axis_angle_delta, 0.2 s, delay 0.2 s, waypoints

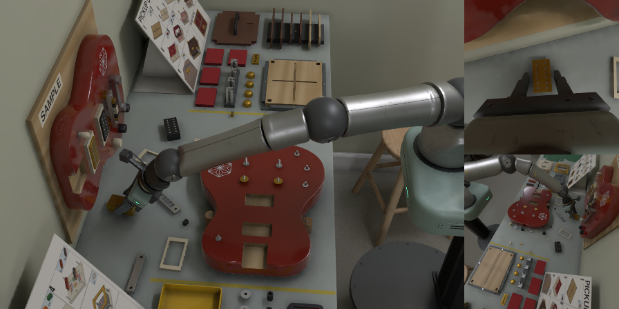R 852 186 30, 63 -12 -77, -17 -98 0, 50. Base. Camera 457 1173 1207, 8 -70 -70, -100 -10 -2

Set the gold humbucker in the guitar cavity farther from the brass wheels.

position: 0.0 0.0 0.0; rotation: -0.22 0.64 -0.74 0.3; gripper: 0.0
